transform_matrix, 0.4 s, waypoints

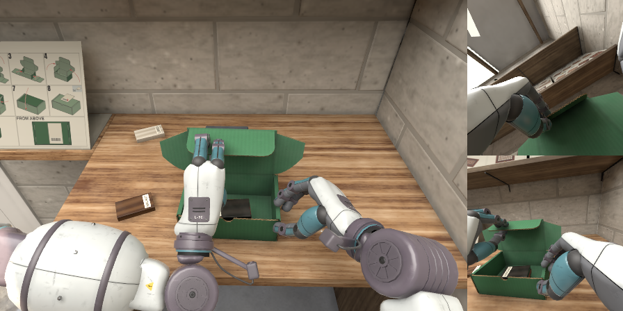R 627 -161 901, 16 64 -75, 97 3 24, 32, tips 21 32 153, 30 84 155, 6 84 155. L 663 -11 1005, 97 22 -8, -8 -2 -100, 3, tips 21 -46 153, 30 -69 156, 5 -69 155. Base. Camera 236 -166 1379, 73 20 -65, 25 -97 -1
right matrix: -0.177 0.971 0.160 0.627 0.764 0.033 0.644 -0.161 0.620 0.236 -0.748 0.901; gripper: 0.032; thumb: 0.021 0.032 0.153; index: 0.030 0.084 0.155; middle: 0.006 0.084 0.155
left matrix: 0.217 -0.082 0.973 0.663 -0.976 -0.021 0.216 -0.011 0.002 -0.996 -0.085 1.005; gripper: 0.003; thumb: 0.021 -0.046 0.153; index: 0.030 -0.069 0.156; middle: 0.005 -0.069 0.155
base: 0.000 0.000 0.000

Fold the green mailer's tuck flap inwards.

right matrix: -0.158 0.977 0.140 0.628 0.772 0.034 0.635 -0.161 0.616 0.208 -0.760 0.889; gripper: 0.034; index: 0.028 0.089 0.156
left matrix: 0.218 -0.109 0.970 0.665 -0.976 -0.024 0.217 -0.012 0.000 -0.994 -0.111 1.002; gripper: 0.010; thumb: 0.021 -0.043 0.152; index: 0.030 -0.073 0.155; middle: 0.005 -0.072 0.153
